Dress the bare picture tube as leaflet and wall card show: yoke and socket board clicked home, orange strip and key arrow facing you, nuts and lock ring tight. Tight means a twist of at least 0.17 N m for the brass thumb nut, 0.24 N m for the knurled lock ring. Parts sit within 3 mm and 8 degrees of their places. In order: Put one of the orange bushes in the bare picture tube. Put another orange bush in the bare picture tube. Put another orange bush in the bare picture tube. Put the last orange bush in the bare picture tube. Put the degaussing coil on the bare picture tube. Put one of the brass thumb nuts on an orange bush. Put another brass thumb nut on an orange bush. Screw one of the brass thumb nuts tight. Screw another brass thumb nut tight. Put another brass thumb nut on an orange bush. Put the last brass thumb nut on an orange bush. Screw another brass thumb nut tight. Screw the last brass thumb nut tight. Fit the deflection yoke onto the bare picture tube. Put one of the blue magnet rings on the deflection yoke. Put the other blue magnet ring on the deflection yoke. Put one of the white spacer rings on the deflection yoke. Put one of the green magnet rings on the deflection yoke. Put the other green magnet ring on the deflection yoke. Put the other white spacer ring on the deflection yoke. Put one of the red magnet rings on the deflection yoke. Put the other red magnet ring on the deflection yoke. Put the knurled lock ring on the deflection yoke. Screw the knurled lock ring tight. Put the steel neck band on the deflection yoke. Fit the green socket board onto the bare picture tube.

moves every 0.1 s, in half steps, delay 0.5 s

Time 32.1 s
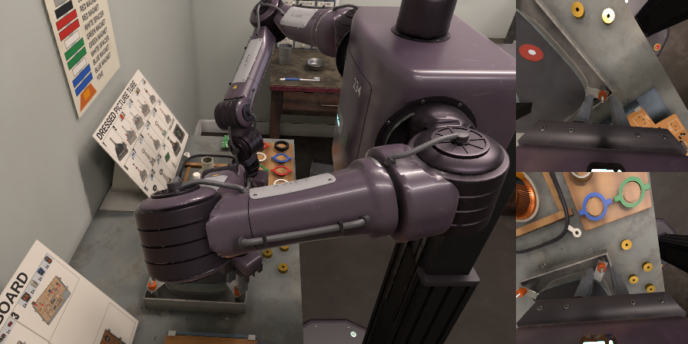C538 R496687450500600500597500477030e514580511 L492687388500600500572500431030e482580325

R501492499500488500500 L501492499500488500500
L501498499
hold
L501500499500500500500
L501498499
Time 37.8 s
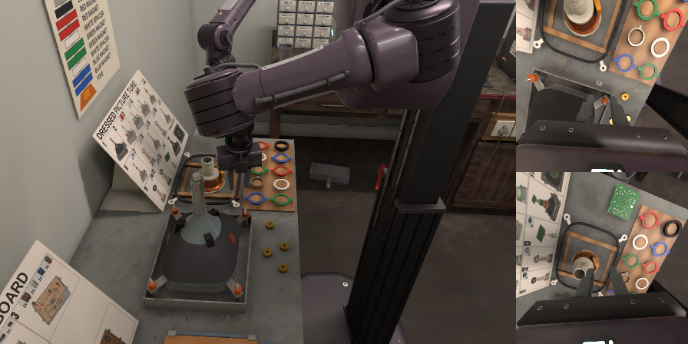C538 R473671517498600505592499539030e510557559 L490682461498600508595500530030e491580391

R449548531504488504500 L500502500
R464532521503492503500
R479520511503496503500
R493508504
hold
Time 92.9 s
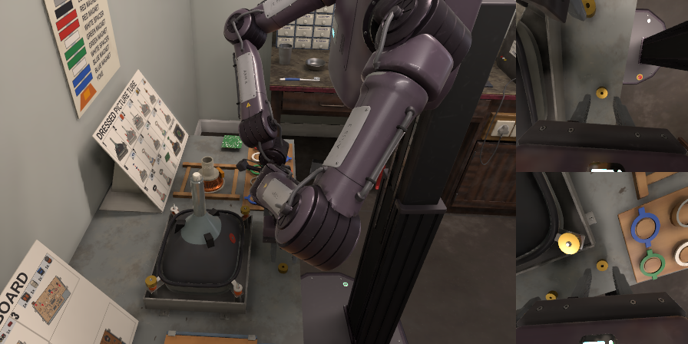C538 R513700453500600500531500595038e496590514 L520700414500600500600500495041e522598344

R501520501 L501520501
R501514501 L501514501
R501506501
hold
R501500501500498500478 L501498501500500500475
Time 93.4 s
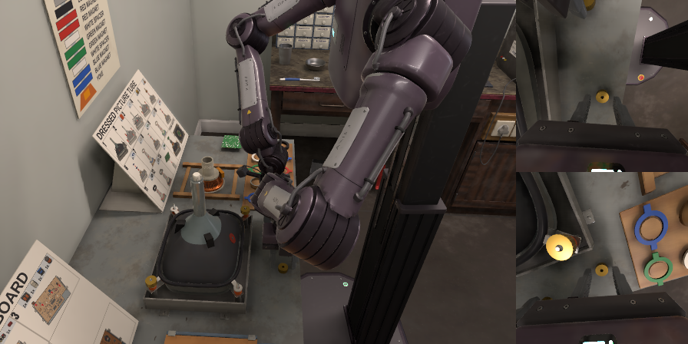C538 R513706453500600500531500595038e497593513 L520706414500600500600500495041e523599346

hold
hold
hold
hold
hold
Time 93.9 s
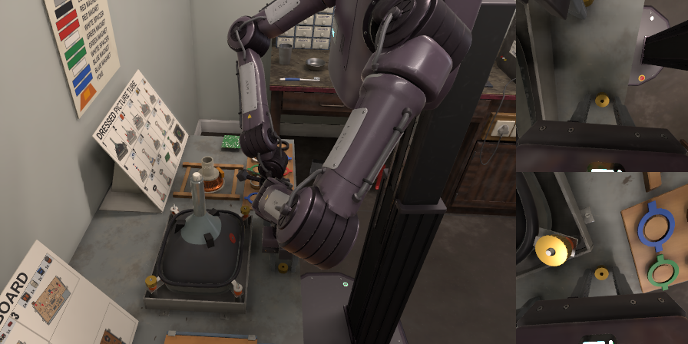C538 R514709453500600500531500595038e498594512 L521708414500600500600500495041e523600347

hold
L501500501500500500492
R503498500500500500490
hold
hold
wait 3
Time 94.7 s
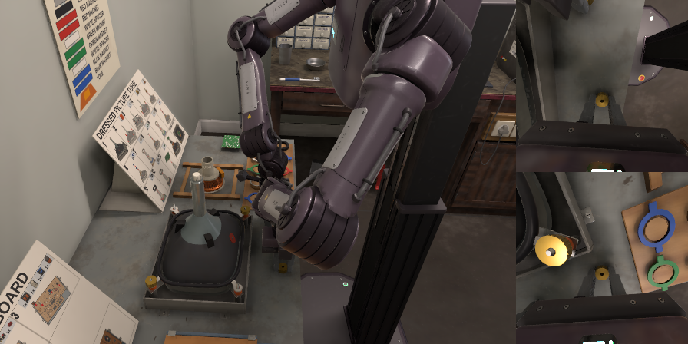C538 R514708453500600500530500595024e498594512 L520708414500600500600500495022e523600347

hold
R500488500 L503488500
R500472500499498501500 L500474497500496500500
R500454503500480500500 L488460489500478500500e502484480
R497438500500458500500 L478448479500456500500e508478471
R480424498500442500500 L465438464500438500500e513472463
R463418498501432501500 L452436452500428500500
R440428496503428500500 L443438447499426499500
R421444497501426499500e468422487 L444440445499424499500
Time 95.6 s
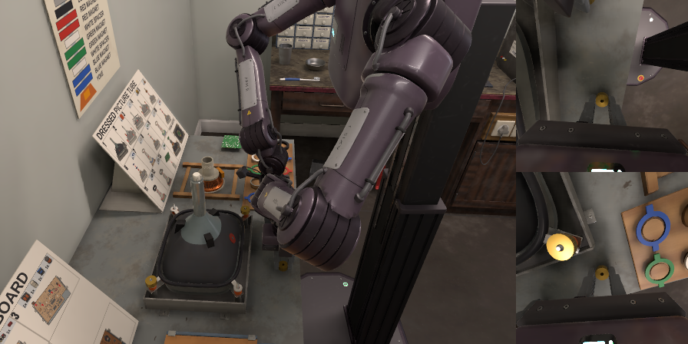C538 R513703453500600500524500597024e496591513 L519703413500600500600500502022e523598344

R409458500500426500500 L443446444499426499500
R407468500500428500500 L443452447500430500500
R404474500500428500500 L450462453500438500500
R401478500500426500500e494472489 L461474463500450500500
R401484500500426500500e497482489 L474490475499466501500
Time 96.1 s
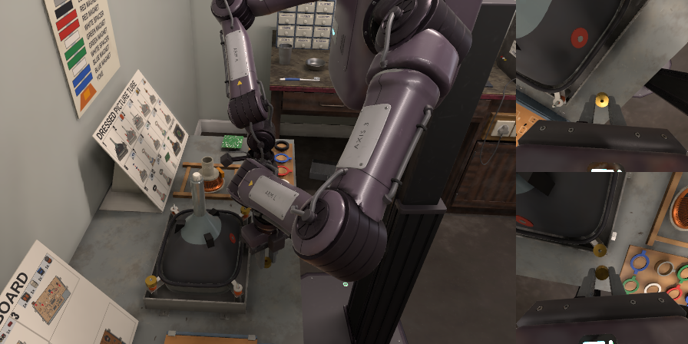C538 R500683452500600501461499592024e486572511 L506686400500600500577500564022e528589333

R402490502500428500500e498492482 L487502488499482501500
R404492503499430501500e496492472 L496504496499492499500
R410496503499432501500e496490461
R422500504500442500500e500498462 L503498503
R441502502500454500500e502516469
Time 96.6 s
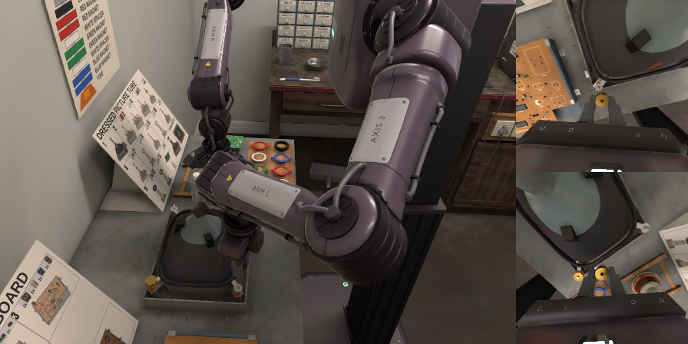C538 R473677452500600501410500545024e483560508 L493678388500600501534499594022e530583328

R463506501499468501500
R483508503499482501500
R493506504501492501500
hold
hold
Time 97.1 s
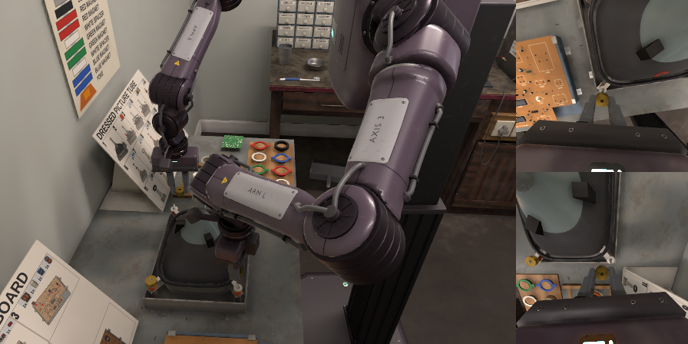C538 R451677452500600501400500492024e483559501 L492678387501600500531500595022e530584328

hold
hold
hold
R504498504 L503498503
hold
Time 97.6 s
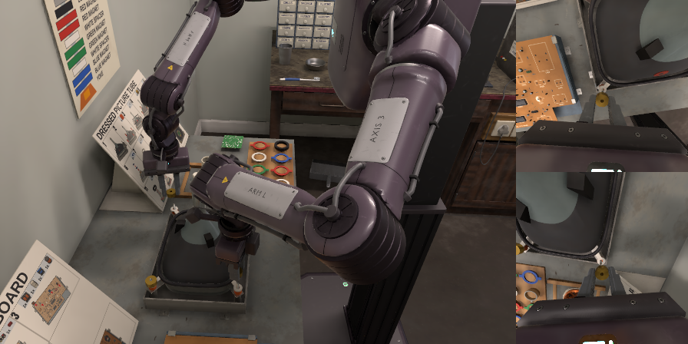C538 R446678452500600501402500480024e483561498 L492678387501600500531500595022e530584328

L503498503
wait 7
R504506501 L503506503
R506516503e504524496 L503516503
R506518503e504528496 L503518503
R503518503e505526494 L501518501
R501522501 L501522501
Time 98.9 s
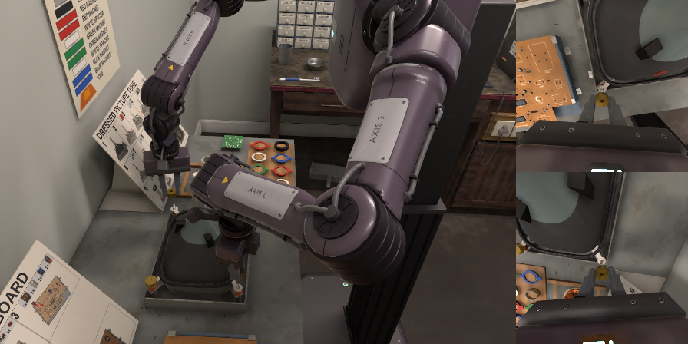C538 R447678452500600501402500480024e483561498 L493678388501600500531500595022e530584329

R501526501 L501526501
R504528501 L501526501
R503526503 L501524501
R503520503 L503518503500500503500
R503512503 L503512503
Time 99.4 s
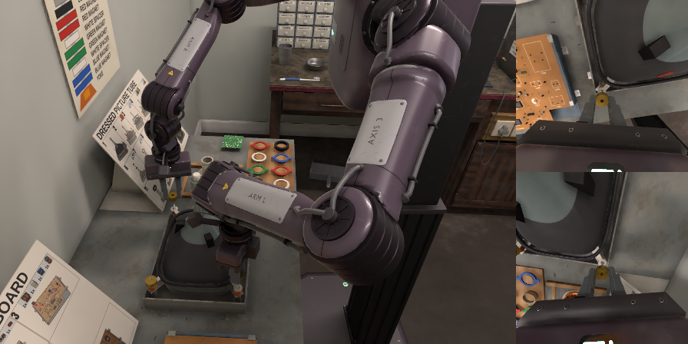C538 R447683452500600501402500480024e484567497 L493683388501600500531500595022e530586330

R503506503 L501506501
hold
hold
R503502503499522499500 L501504501500522500500
R503502503499550499500 L501504501500548500500
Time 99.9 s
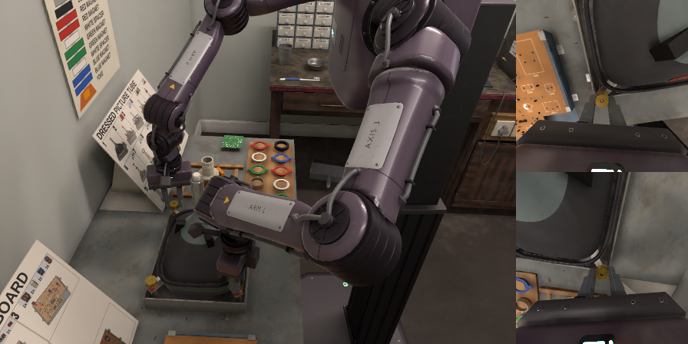C538 R447690452500600501402500480024e486571494 L493690388500600500531500595022e531588331

R503502503500576500500 L501504501500570500500e482490502
R503502503500594500500 L501504501500586500500
R503502503500600500500 L500502503500592500500
R503502503499602501500 L500502503500594500500
R503502503499602501500 L500502503500596500500
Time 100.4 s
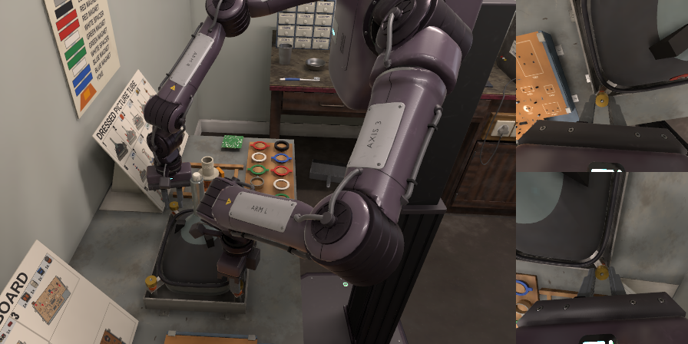C538 R447690452500600500400500492024e486573495 L493690388500600500542500591022e530588331

R503502503500602500500 L500502503500596500500
R503502503500604500500 L500502503501594501500e482486505
R503502503500604500500 L502502504501594501500
R503500503500602500500 L502502504500594500500
R503500503499602501500 L502502504500596500500
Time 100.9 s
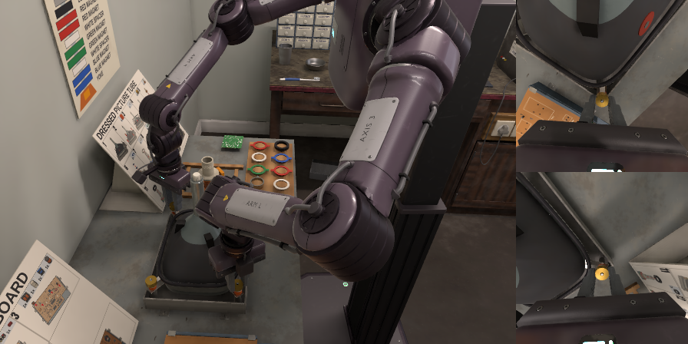C538 R447690452500600500431500573024e488580499 L492690387500600500595500531022e526584331

R503500503499602501500 L502502504501596501500
R503500503500602500500 L502502504501596501500e480486506
R503500503500604500500 L502502504500594500500
R503500503500604500500 L502502504500594500500
R503500503500602500500 L502500504501596501500
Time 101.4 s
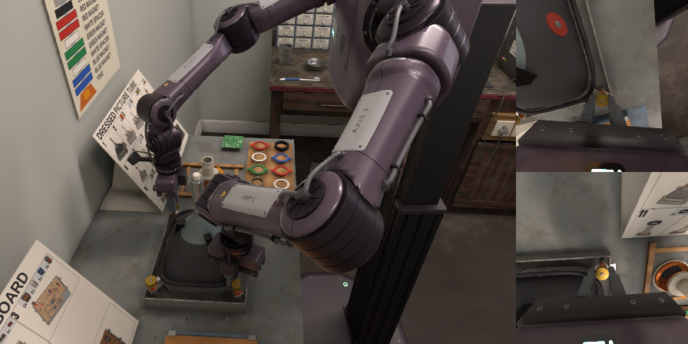C538 R447690452500600500521500598024e491586501 L492690388500600500583500444022e522580331

R503500503499602501500 L502500504501596501500
R503500503499602501500 L502500504500594500500
R503500503500602500500 L503500503500594500500e478484509
R503500503500604500500 L503500503501594501500
R503500503499604501500 L503500503501594501500
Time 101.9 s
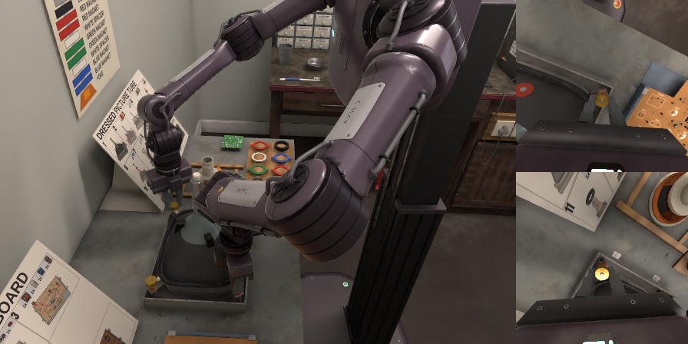C538 R447690452500600501593500537024e495592501 L492690388500600500508500400022e518577332

R503500503499602501500 L503500503500594500500
R503498503500602500500 L503500503500594500500
R503498503500604500500e512512493 L503500503500594500500e475480515
R503498503499598501500 L503500503500592500500
R503498503499582501500 L503500503500576500500
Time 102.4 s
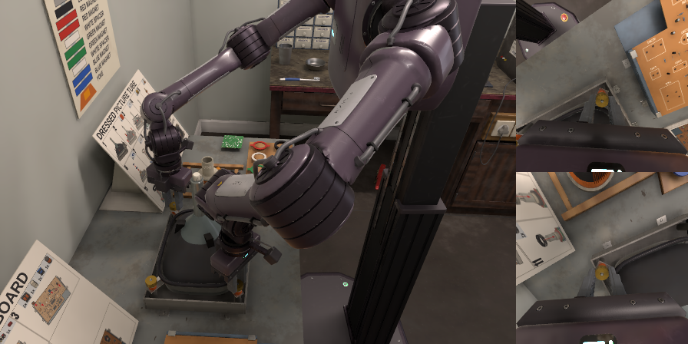C538 R447690452500600501583500444024e499598502 L492690388500600500426500433022e513573334

R503498503500560500510 L503500503500556500511
R503498503500532500500 L503500503500530500500
R503498503500510500500 L503500503500510500500
hold
hold
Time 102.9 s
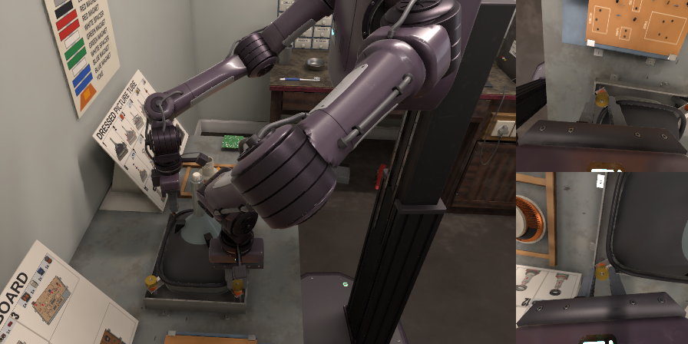C538 R447690452500600500503500400024e504603501 L492690388500600500401500514022e508568336

hold
R503498500500496500500 L501498501500494500500
R504498501500476500500 L501498501500474500500
R503498503500452500500 L501498501500450500500
R500498503500428500500 L501498501500426500500
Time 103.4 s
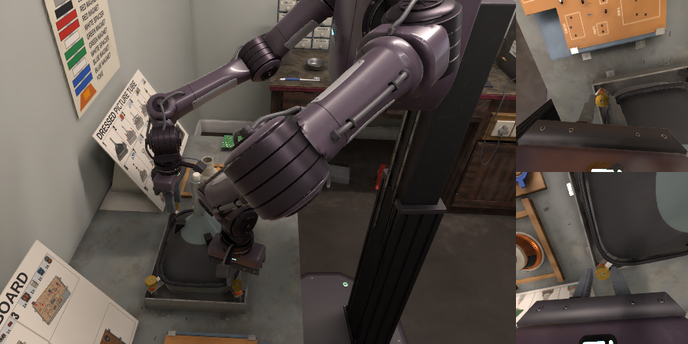C538 R447690453500600501481501402034e505604501 L493690388500600500406500533033e507567337

R500498503500408500500 L500498500500406500500
R503498503500402500500 L500500500500400500500
R503498503500400500500 L501500501499398499500
R503498503499400499500 L501498501499396499500e511516497
R503498503499400499500 L501498501499396501500
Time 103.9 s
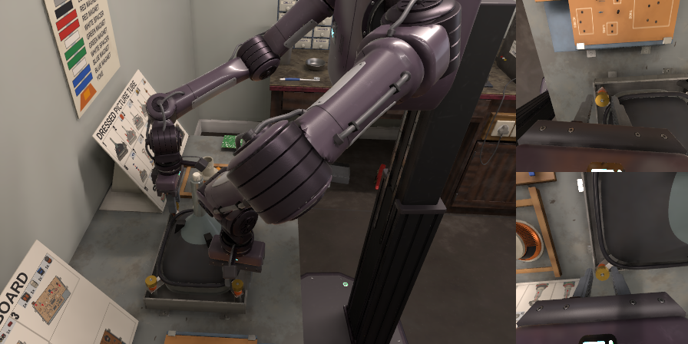C538 R447690452500600501500501400034e504603501 L493690388500600500401500514033e509568336

R500498503500400500500 L501498501499398501500
R501498501500400500500 L503498500500398500500
R503498500500400500500 L503498500500398500500
R501496501500400500500 L501500501500398500500e510514501
R501496501500400500500 L501500501500398500500
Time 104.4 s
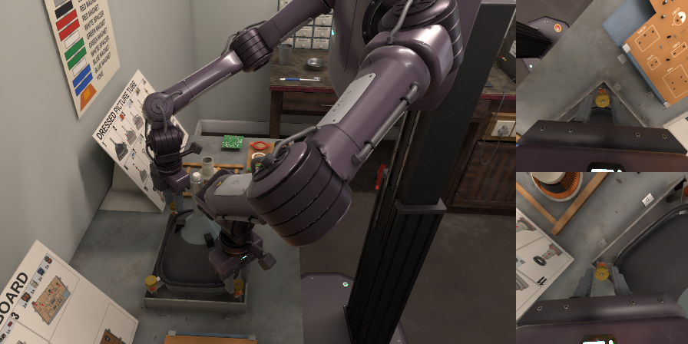C538 R447690453500600500586500448034e498596502 L492690388500600500439501421033e515574333

R503498503500400500500 L501498501499398499500
R503498503500400500500 L503498500499396499500
R501498501500400500500 L501498501500396500500
R503498500500400500500e485474486 L503500500500398500500
R504498501500400500500 L503500500500398500500
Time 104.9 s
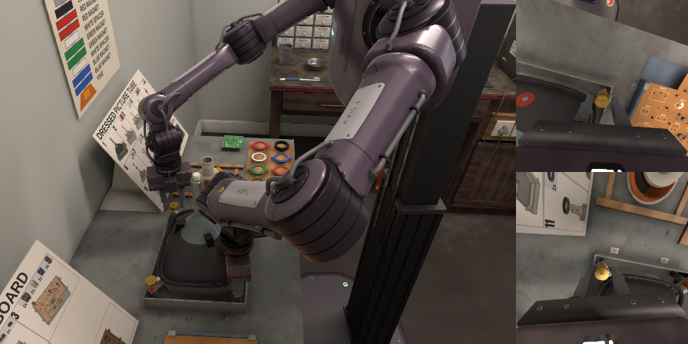C538 R447690452500600500594500533034e495592501 L492690388500600501523501403033e519578332

R503498503500400500500 L503498503499396499500e506512503
R503498503499400499500 L503498503499398499500
R501498501499400499500 L503498503500398500500
R501498501500400500500 L504498501500396500500
R503496500500400500500 L503498503500398500500
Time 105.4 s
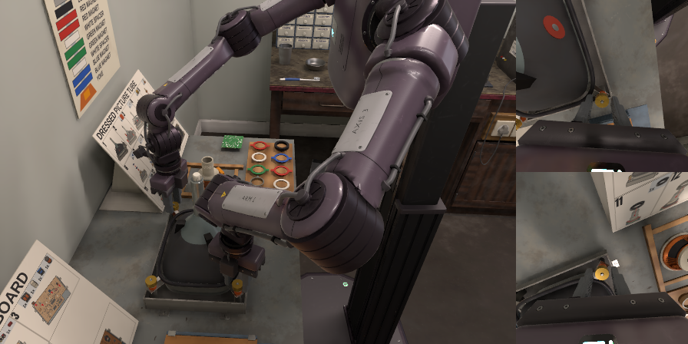C538 R447690452500600501517499599034e491584500 L492690388500600501597500475033e525583331

R504498501500400500500 L503500503499398499500e506512505
R504498501500400500500 L501500501499396499500
R503498503500404500500 L500498503500400500500
R502498504500420500500 L503498503500418500500
R503498503499440499500 L503498503500438500500
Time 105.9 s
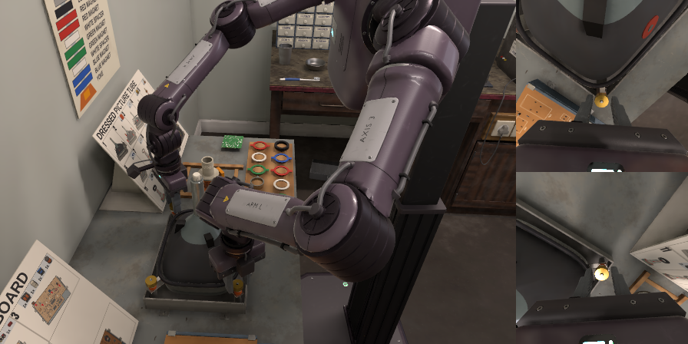C538 R447690452500600501428500570034e488578497 L493690388500600501573500568033e529587331

R503498503499468499500 L503498503500466500500
R503498503500490500500
hold
R503498503500502500483 L501500501500502500483
hold
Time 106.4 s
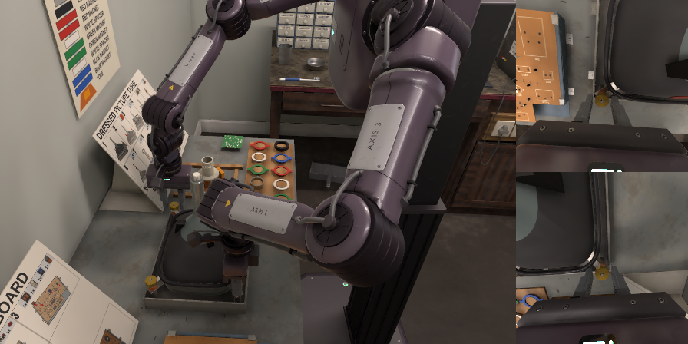C538 R447690452500600501400500497034e486573495 L493690388500600500500500600033e532589331

hold
hold
hold
hold
hold
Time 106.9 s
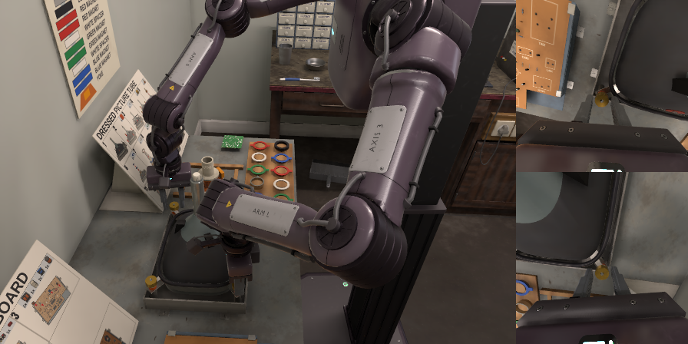C538 R447690452500600501402500482034e486572495 L493690388500600501485500599033e532590331

hold
R504498501500522500490 L503498503500524500490
R504498501500550500500 L503498503500550500500
R504498501499574501500 L501498501500576500500e482488499
R504498501499592501500 L501498501500594500500
R503498503500600500500 L501498501501602501500
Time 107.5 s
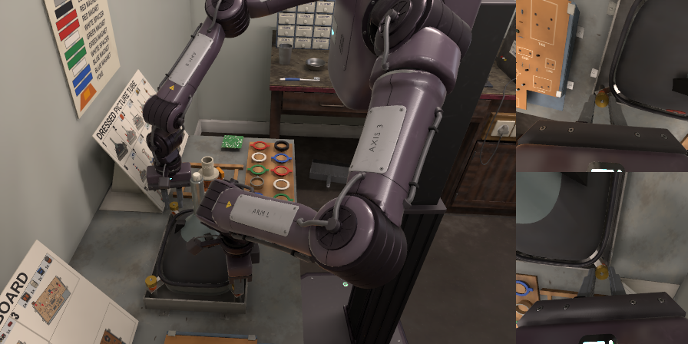C538 R447690452500600501402500483024e486572495 L493690388500600501485500599024e532590331

R501498501500600500500 L500498503501602501500
R501498501499600501500 L500498503501602501500
R501498501499600501500 L500498503500602500500e479484502
R503498503500600500500 L502498504499604501500
R503498503500600500500 L502498504501604501500
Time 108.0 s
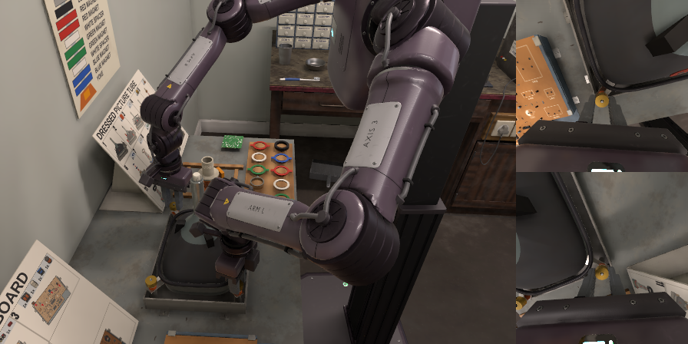C538 R447690452500600501415500553023e488577498 L493690388500600500556499583024e529587331

R503498503499600501500 L502498504501602501500
R503498503499600501500 L502498504501602501500
R503498503500600500500 L502498504501604501500e477484504
R503498503500600500500 L502496504501604501500
R503498503499600501500 L502496504501602501500
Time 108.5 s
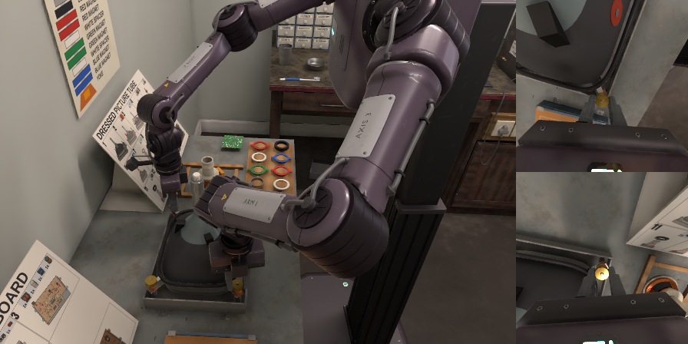C538 R447690452500600501495499600023e491584500 L492690387500600500600500498024e525583331

R503498503499600501500 L502496504501602501500
R503498503500600500500 L502496504501604501500
R503498503500600500500 L503496506501604501500
R503498503500600500500 L503496506501602501500e479480508
R503498503500600500500 L504496504501602501500
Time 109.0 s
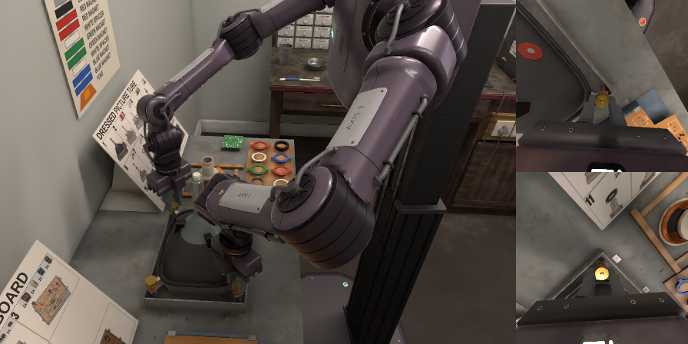C538 R447690452500600500579500561023e494590502 L492690388501600500553500415024e520579332

R503498503499602501500 L504496504501604501500
R503498503499600501500 L504496504500602500500
R504498504500600500500 L504496504500602500500
R504498504500600500500e508512491 L504496504500604500500
R504498501500600500500 L504496504500604500500e474478514
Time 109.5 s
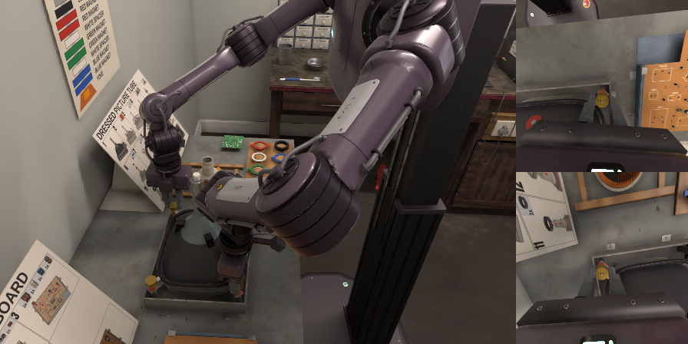C538 R447690452500600501595500469023e498595501 L492690388500600500458500409024e515575333

R504498501500596500500 L503496503500600500500
R504498501500580500500 L503496503500582500500
R504498501500560500510 L503496503500560500510
R506498503500532500500 L503496503500534500509
R506498503500510500500
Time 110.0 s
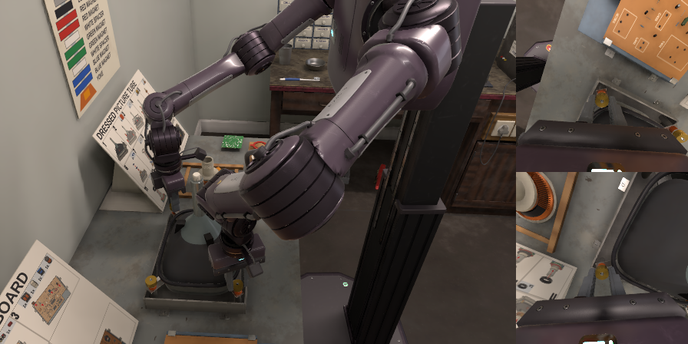C538 R447690452500600500537500407023e501600502 L492690388500600500403500476024e512571335

hold
hold
R501498501
R500498500499496501500 L500500500500496500500
R501498501499476501500 L500500500500476500500
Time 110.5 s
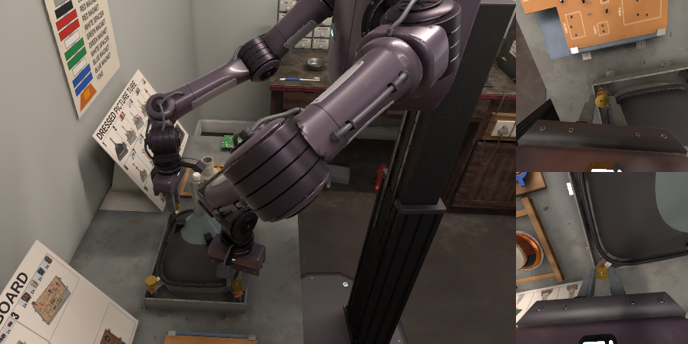C538 R447690452500600501481501402031e505604501 L492690388500600500406500533031e508567337

R503498503500452500500 L501498501500450500500
R503498503500426500500 L501498501500426500500
R501498501500408500500 L501498501500406500500
R500498503500402500500 L501498501499398499500
R502496504500400500500 L503498500499398499500
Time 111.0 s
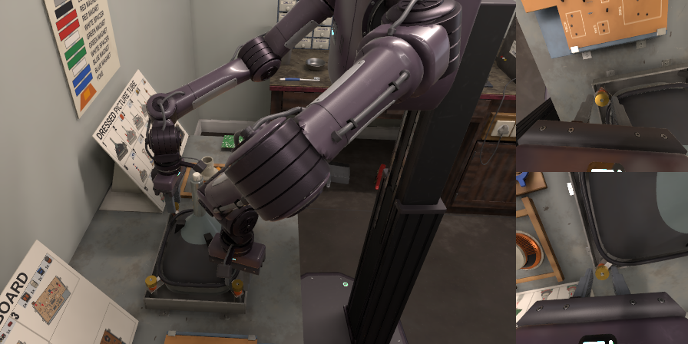C538 R447690452500600500489500401033e505603501 L492690388500600500403500525033e508568337

R503498506500400500500 L501498501500398500500e513514495
R503498503500400500500 L501498501500398500500
R501496501500400500500 L501498501500398500500
R503496500500400500500 L501500499497396500500
R503498500500400500500 L501500501499396499500
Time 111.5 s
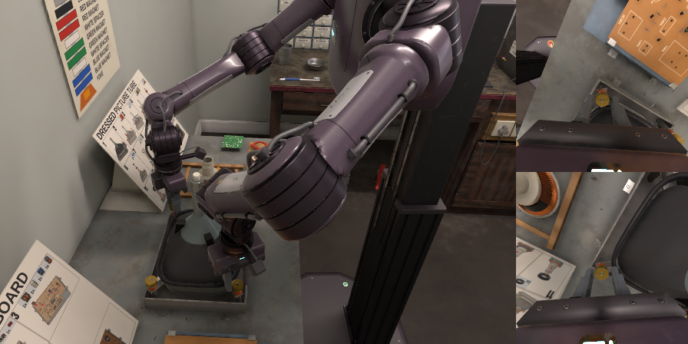C538 R447690453500600500568500426033e500598502 L492690388500600500418501443033e513573334

R501498501500400500500 L501498501500398500500
R501498501500400500500 L503498500500398500500
R501498501500400500500e483472486 L503498500500398500500e508512500
R501496501500400500500 L501498501497398500500
R501496501500400500500 L501498501499396499500
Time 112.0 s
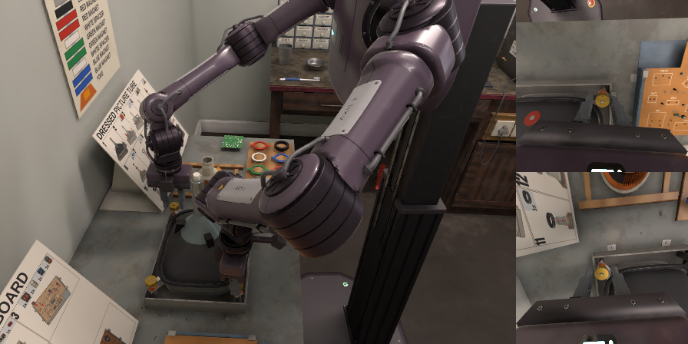C538 R447690452500600500599500514033e496593502 L492690388500600500504500400033e518577332

R504498501500400500500 L503500503500398500500
R503498503500400500500 L501498501500398500500
R503498503500400500500 L503498500500396500500
R501498501500400500500 L504500501499396499500e509512503
R503498500500400500500 L503498503499398499500
